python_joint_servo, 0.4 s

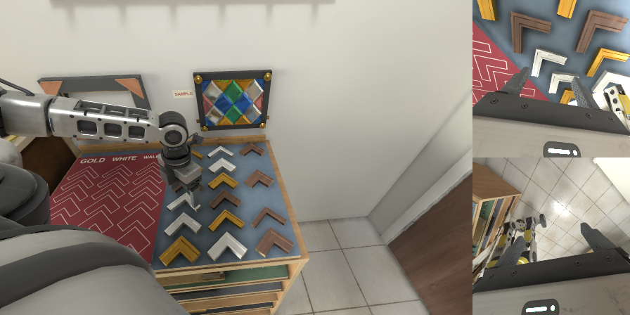R joints 29 110 -7 125 -62 98 -150, 273 -374 360, 0 0 -100, 0 -100 0, 110. L joints 63 84 -87 119 77 -74 33, 306 364 89, -7 1 -100, -9 -100 0, 84. Torso joints 427. Base. Head 35 43. Camera 108 48 546, 60 42 -68, 57 -82 0
right.servo_j([0.507, 1.924, -0.122, 2.176, -1.080, 1.712, -2.614])
right.gripper.move(0.110)
left.servo_j([1.099, 1.459, -1.523, 2.085, 1.349, -1.293, 0.571])
left.gripper.move(0.084)
torso.move(0.427)
base.move(0.000, 0.000, 0.000)
head.move(0.612, 0.749)

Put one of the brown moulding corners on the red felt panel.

right.servo_j([0.505, 1.924, -0.120, 2.174, -1.080, 1.714, -2.615])
left.servo_j([1.198, 1.109, -1.511, 1.792, 1.402, -1.424, 0.600])
